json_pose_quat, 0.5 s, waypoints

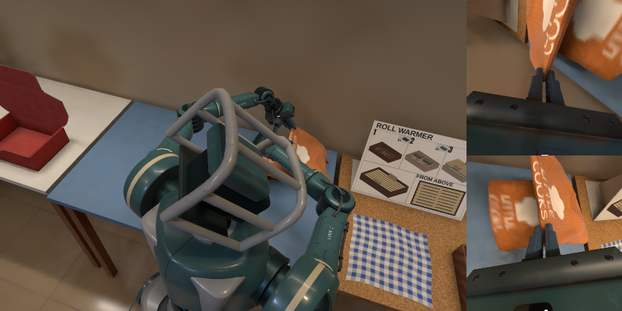R 557 125 965, 68 -8 -73, 39 -81 44, 6. L 701 192 968, 47 -47 -75, -32 70 -64, 7. Base. Camera -206 -237 1808, 53 43 -73, 66 -75 4
{"right": {"position": [0.557, 0.125, 0.965], "rotation": [0.146, 0.889, 0.273, 0.339], "gripper": 0.006}, "left": {"position": [0.701, 0.192, 0.968], "rotation": [0.179, -0.238, 0.905, -0.304], "gripper": 0.007}, "base": [0.000, 0.000, 0.000]}

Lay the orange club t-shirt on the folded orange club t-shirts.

{"right": {"position": [0.538, 0.165, 0.916], "rotation": [0.074, 0.912, 0.251, 0.315], "gripper": 0.005}, "left": {"position": [0.685, 0.232, 0.918], "rotation": [0.148, -0.232, 0.935, -0.224], "gripper": 0.008}}
